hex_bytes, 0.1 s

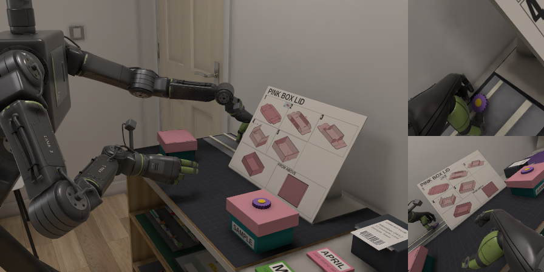R -73 475 1132, 34 42 84, 92 0 -38, 82, tips 15 -2 125, 23 96 125, 6 95 125, -10 41 66, -21 39 60. L 177 526 1449, 0 100 0, -98 0 -21, 30, tips 16 -15 107, 16 -78 108, 6 -44 74, -10 -40 66, -21 -39 59. Base. Camera 1362, 0 32 95, 100 0 0

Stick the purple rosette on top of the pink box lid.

8008008008008008002488008008008008008008008008008008008008008008007FF7FE836800800800AE1800800800800800800800800800800800800800800800800800800
